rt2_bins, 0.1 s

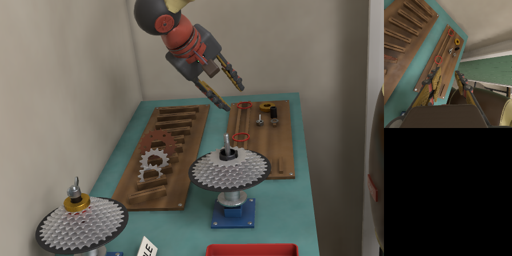R 463 -165 161, -38 -49 -78, -76 -31 57, 39. Base. Camera 445 867 577, 9 -90 -43, -99 -4 -12

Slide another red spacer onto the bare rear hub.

0 126 109 124 135 119 119 151 128 128 128
